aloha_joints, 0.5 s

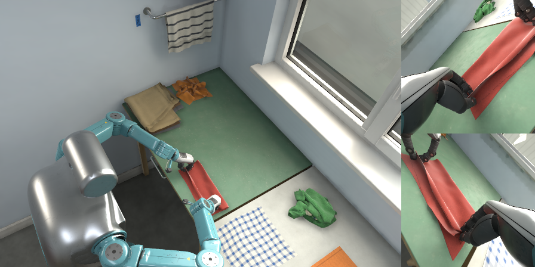R joints 98 41 -111 109 43 -51 72, 542 -141 817, 0 0 -100, 96 29 0, 1, tips 13 34 125, 21 48 125, 4 53 125. L joints 74 36 -80 105 36 -70 62, 551 113 816, 0 0 -100, -98 20 0, 3, tips 16 -38 123, 21 -55 125, 4 -57 124. Torso joints 238. Base. Camera 111 -658 2218, 35 52 -78, 85 -52 3
[1.286, 0.632, -1.390, 1.841, 0.622, -1.222, 1.076, 0.03, 0.016, -0.038, 0.123, 0.021, -0.055, 0.125, 0.004, -0.057, 0.124, 1.710, 0.720, -1.932, 1.899, 0.742, -0.898, 1.257, 0.01, 0.013, 0.034, 0.125, 0.021, 0.048, 0.125, 0.004, 0.053, 0.125, 0.238, 0.000, 0.000, 0.000]

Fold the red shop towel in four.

[1.286, 0.632, -1.390, 1.840, 0.623, -1.221, 1.075, 0.69, 0.015, -0.006, 0.124, 0.021, -0.090, 0.125, 0.005, -0.089, 0.125, 1.707, 0.719, -1.934, 1.896, 0.742, -0.896, 1.256, 0.72, 0.015, 0.004, 0.123, 0.021, 0.090, 0.122, 0.004, 0.089, 0.124, 0.238, 0.000, 0.000, 0.000]
